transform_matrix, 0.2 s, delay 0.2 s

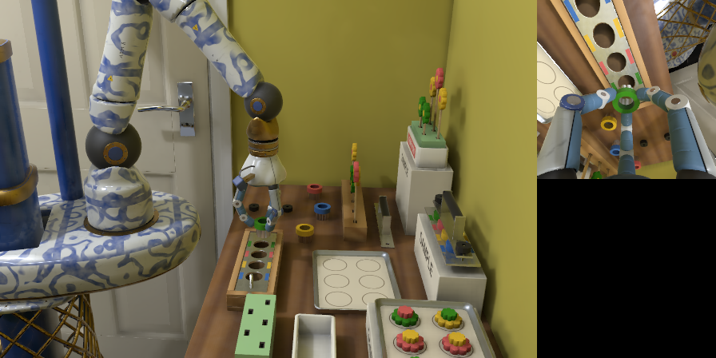R 351 -117 86, -1 0 -100, -33 94 1, 33, tips 0 -25 146, 21 12 146, -21 12 146. Base. Camera 155 -1160 608, 18 91 -38, 98 -20 0
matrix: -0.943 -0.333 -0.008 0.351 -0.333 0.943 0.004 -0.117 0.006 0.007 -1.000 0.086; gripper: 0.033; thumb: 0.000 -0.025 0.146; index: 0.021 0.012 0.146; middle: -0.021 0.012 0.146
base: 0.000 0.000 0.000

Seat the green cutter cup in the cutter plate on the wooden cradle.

matrix: -0.943 -0.333 -0.008 0.349 -0.333 0.943 0.002 -0.118 0.006 0.005 -1.000 0.084; gripper: 0.018; thumb: 0.000 -0.018 0.144; index: 0.011 0.006 0.142; middle: -0.011 0.007 0.142
